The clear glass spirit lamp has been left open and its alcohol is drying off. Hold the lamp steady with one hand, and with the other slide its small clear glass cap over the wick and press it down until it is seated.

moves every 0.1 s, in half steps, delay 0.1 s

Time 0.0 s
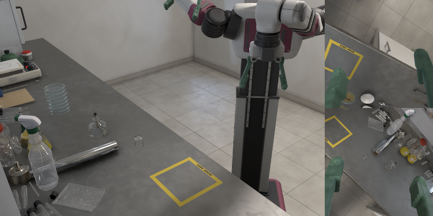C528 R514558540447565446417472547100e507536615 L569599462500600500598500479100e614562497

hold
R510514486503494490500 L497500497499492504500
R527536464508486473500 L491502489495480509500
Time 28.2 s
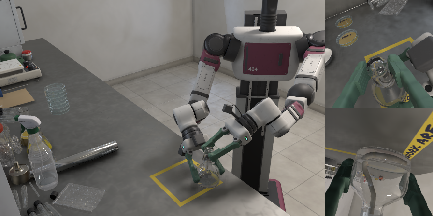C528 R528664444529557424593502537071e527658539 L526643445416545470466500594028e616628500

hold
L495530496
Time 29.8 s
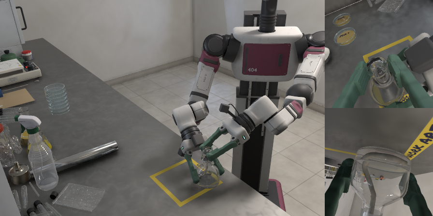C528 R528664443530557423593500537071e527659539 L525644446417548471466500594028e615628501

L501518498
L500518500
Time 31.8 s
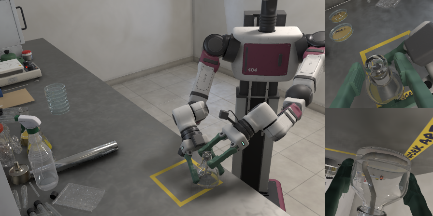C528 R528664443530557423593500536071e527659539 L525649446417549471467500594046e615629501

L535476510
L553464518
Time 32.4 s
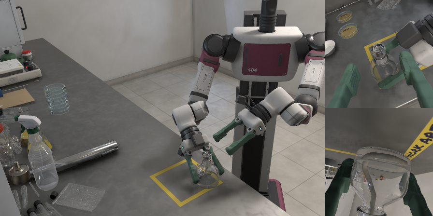C528 R528661443530557423593500536071e525657538 L542636452418548471467500594062e626642503

R478424519500510500500 L550464521
R451444538500522500500 L528478512
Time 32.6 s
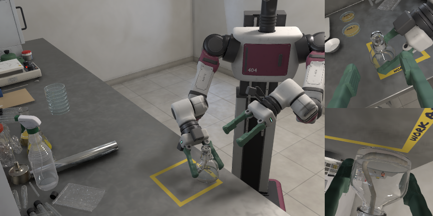C528 R525651445527557423594500533071e522655537 L550631455418548471467500594062e629643502

R428472556500534500500
R415490563500538500500 L498500501500500500500
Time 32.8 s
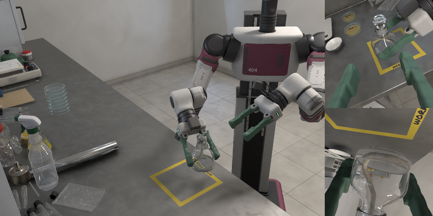C528 R520648449520557421597500525071e518656542 L551630455417548471467500594062e629643501

R411498564500538500500 L498500501
R412500566500540500500
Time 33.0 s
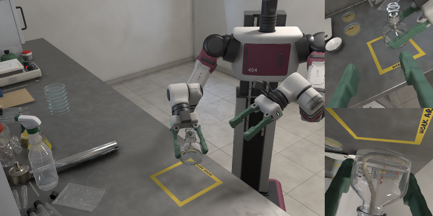C528 R511647456509557418599500510071e512656549 L551630455418549471467500594062e629643501

R414500567500540500500
R414500567500540500500
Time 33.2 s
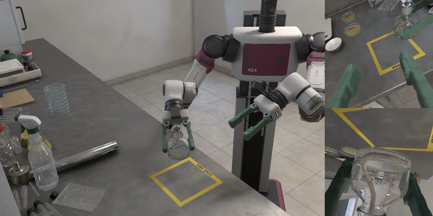C528 R501647463496557418600500495071e507656557 L550630455418549471467500594062e629643501

R413500569499540502500
R413500569499540502500 L499500502
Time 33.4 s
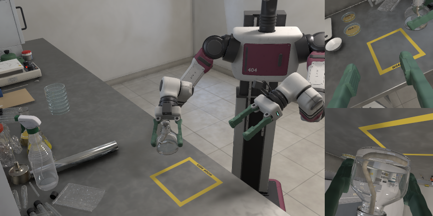C528 R492647471484557420598500480071e502654565 L551630455417548471467500594062e629643501

R414500567500540500500
R414500567500540500500
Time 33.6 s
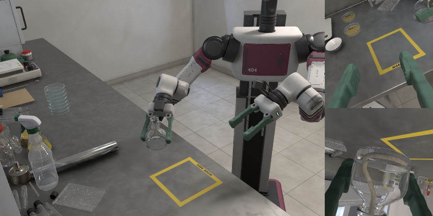C528 R480648480469557424593500462071e497651573 L551630455418548471467500594062e629643501

R413500569502540501500
R415500569502540501500
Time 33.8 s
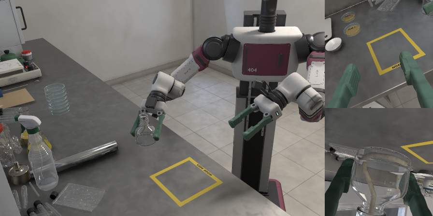C528 R473648486461557428588500452071e493646580 L551630455418548471467500594062e629643502

R415498569499540502500
R415498569499540502500
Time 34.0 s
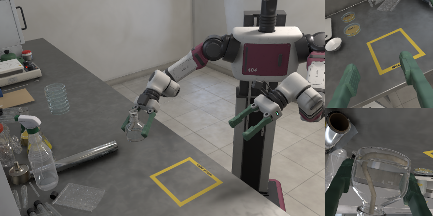C528 R463648493451557435580500440071e489640587 L551630455417548471467500594062e629643502

R415498569500540500500
R417498570500540500500
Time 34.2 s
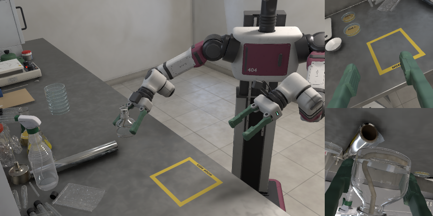C528 R454648501441557443570500428071e487633592 L551630455417548471467500594062e629643502

R417498570500540500500
R417500570502540501500
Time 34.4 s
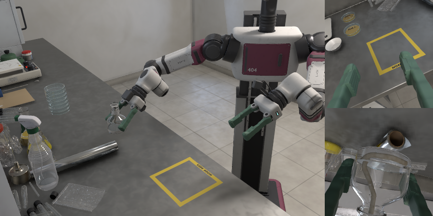C528 R445648508433557452558500419071e485626596 L551630455417548471467500594062e629643502

R420504568502538501500
R430524561499534502500
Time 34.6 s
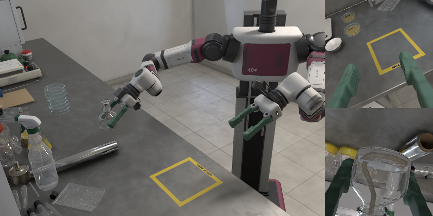C528 R433648518426557465542500409071e484621598 L551630455417548471467500594062e629643502

R444546550499528502500
R469560528500516500500
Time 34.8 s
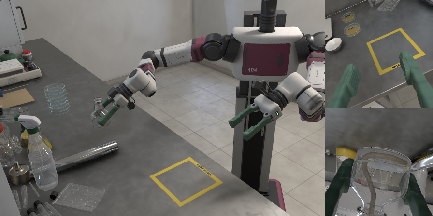C528 R426653524422557473532500405071e485626597 L551630455418548471467500594062e629643502

R491562510500506500500
R502550501
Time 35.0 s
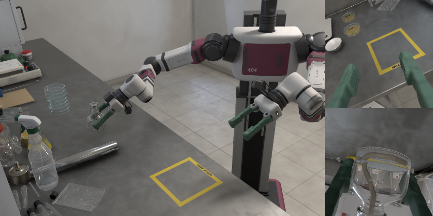C528 R425658525422557475530500405071e488634596 L550630455418549471467500594062e629643502

R504532499
R504516499
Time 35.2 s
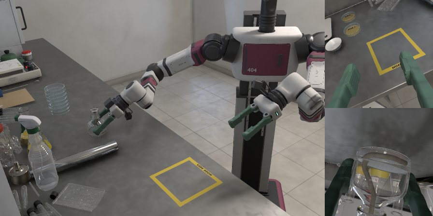C528 R425663525421557475530500404071e490638596 L550630455418549471467500594062e629643502

hold
hold
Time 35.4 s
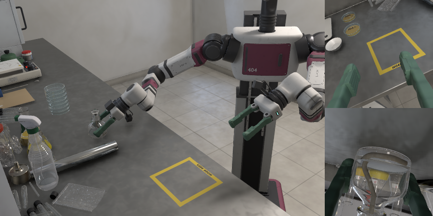C528 R425664525421557475530500405071e490639595 L551630455417548471467500594062e629643502

hold
hold
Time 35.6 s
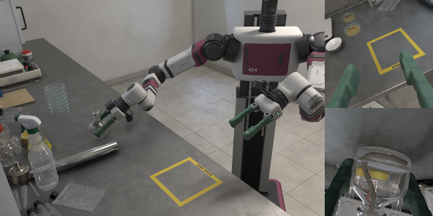C528 R425664525421557475530500405071e490638595 L551630455417548471467500594062e629643502

hold
R500500500
